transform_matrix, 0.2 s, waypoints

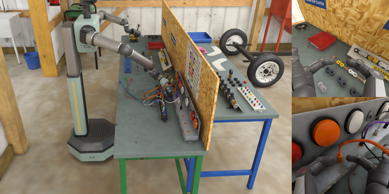R 771 -409 49, 73 -53 -44, -57 -82 4, 28, tips 0 -24 129, 23 102 129, 0 21 131, -23 107 124. L 562 516 227, 73 50 -47, 57 -82 1, 25, tips 0 23 129, 23 -102 129, 0 -20 131, -23 -103 129. Base. Camera 419 -2284 1057, 5 87 -49, 100 -6 0
right matrix: 0.379 -0.571 0.728 0.771 -0.219 -0.820 -0.529 -0.409 0.899 0.041 -0.436 0.049; gripper: 0.028; thumb: 0.000 -0.024 0.129; index: 0.023 0.102 0.129; middle: 0.000 0.021 0.131; ring: -0.023 0.107 0.124
left matrix: 0.380 0.568 0.730 0.562 0.275 -0.823 0.497 0.516 0.883 0.012 -0.468 0.227; gripper: 0.025; thumb: 0.000 0.023 0.129; index: 0.023 -0.102 0.129; middle: 0.000 -0.020 0.131; ring: -0.023 -0.103 0.129
base: 0.000 0.000 0.000

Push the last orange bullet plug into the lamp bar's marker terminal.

right matrix: 0.379 -0.571 0.728 0.771 -0.219 -0.820 -0.529 -0.409 0.899 0.041 -0.435 0.049; gripper: 0.026; thumb: 0.000 -0.023 0.129; ring: -0.023 0.106 0.126
left matrix: 0.380 0.568 0.730 0.562 0.276 -0.823 0.497 0.516 0.883 0.013 -0.469 0.227; middle: 0.000 -0.020 0.130
base: 0.000 0.000 -0.001
